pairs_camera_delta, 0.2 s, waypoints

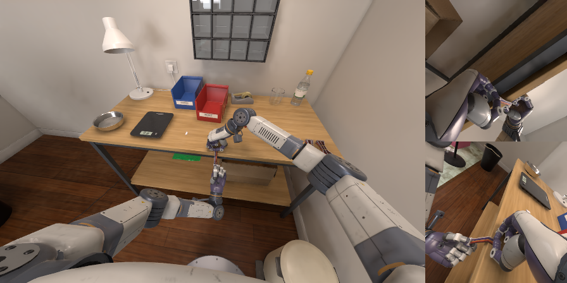R 14 45 676, -2 73 68, -98 -13 12, 0, tips 17 41 105, 20 50 106, 6 45 63, -10 43 56, -22 42 51. L 16 110 686, 4 -89 -44, -13 43 -89, 0, tips 17 -40 110, 18 -52 112, 7 -45 63, -10 -43 56, -22 -41 51. Head 8 46. Camera 1249, 0 -70 -71

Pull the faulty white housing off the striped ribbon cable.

R: position x=+1 y=+9 z=+10 rotation rx=-1.3 ry=+0.5 rz=+0.2 grip=+1 thumb thumb_x=+4 thumb_y=+22 thumb_z=-15 index index_x=+4 index_y=-20 index_z=-15 middle middle_x=+0 middle_y=-1 middle_z=+1 ring ring_x=+0 ring_y=+0 ring_z=+0 little little_x=+0 little_y=+0 little_z=+0 | L: position x=-2 y=+22 z=+12 rotation rx=-0.9 ry=+0.1 rz=+0.5 grip=+1 thumb thumb_x=+4 thumb_y=-25 thumb_z=-23 index index_x=+7 index_y=+25 index_z=-26 middle middle_x=+0 middle_y=+1 middle_z=+1 ring ring_x=+0 ring_y=+0 ring_z=+0 little little_x=+1 little_y=+0 little_z=+1
